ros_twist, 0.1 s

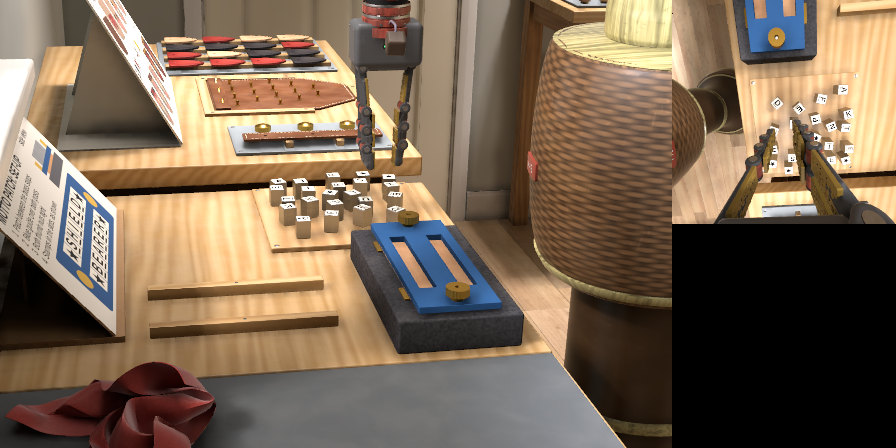R 427 85 96, 0 1 -100, 99 14 0, 28. Camera 527 1555 555, -2 -93 -36, -100 2 1

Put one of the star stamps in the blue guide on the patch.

twist: {linear: {x: 0.039, y: -0.241, z: 0.002}, angular: {x: 0.00, y: -0.01, z: 0.03}}
gripper: {position: 0.028}
